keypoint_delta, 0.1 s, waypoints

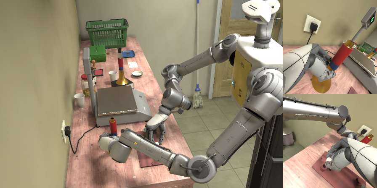R 46 841 1019, 8 97 -21, -92 0 -39, 12, tips 16 38 134, 26 64 135, 7 67 135, -11 44 65. L -174 853 1092, 22 46 86, 97 0 -25, 24, tips 14 -25 134, 25 -64 136, 7 -66 135, -11 -64 132. Base. Camera 941, -2 49 87, 100 4 0

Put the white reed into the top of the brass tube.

R438419525482500489501500504t501511497i499494498m500495498r500501496 L499501499489499504517499497t503469490i497515494m500508497r500506497 B500500500
